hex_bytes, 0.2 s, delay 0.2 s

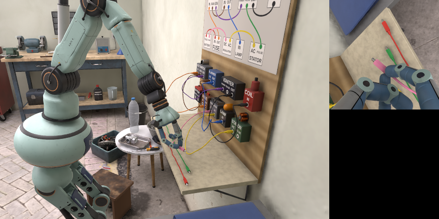R 59 445 761, 43 85 -31, -47 50 73, 16, tips 0 28 101, 8 6 144, -8 6 144. Base. Camera 547, 0 37 93, 100 -1 0

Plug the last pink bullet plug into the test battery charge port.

71A9C06D371270C71FFF0800800800800800800800800800800800800
